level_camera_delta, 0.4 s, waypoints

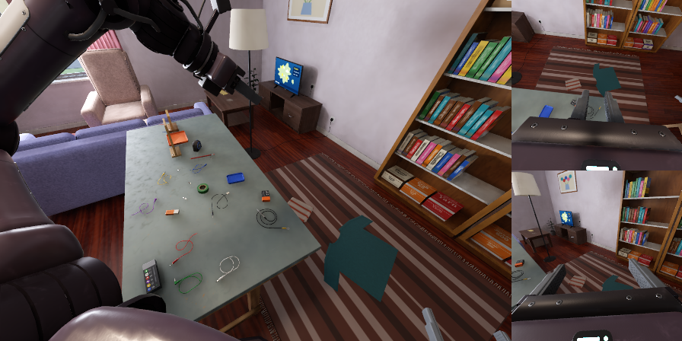R 428 488 60, 33 16 93, 94 -6 -32, 110. L -9 154 430, 66 66 36, 48 0 -87, 26. Base. Head 24 42. Camera 1562, 0 67 74, 100 0 0

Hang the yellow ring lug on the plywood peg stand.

R500500500500500500500 L506666506499520503500 B500500500
